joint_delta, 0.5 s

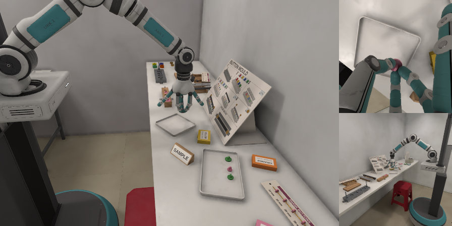R joints -7 46 84 0 49 101, 674 74 897, 0 -1 -100, -6 -100 1, 10, tips 0 -14 147, 101 -33 139, 8 10 147, -7 10 147, -107 -35 134. Torso joints 700. Base. Camera 478 -808 1366, 13 87 -48, 99 -15 0

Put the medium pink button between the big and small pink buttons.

R385516465504524706490t500505497i504499497m497497498r503497498l500500500 B500500500
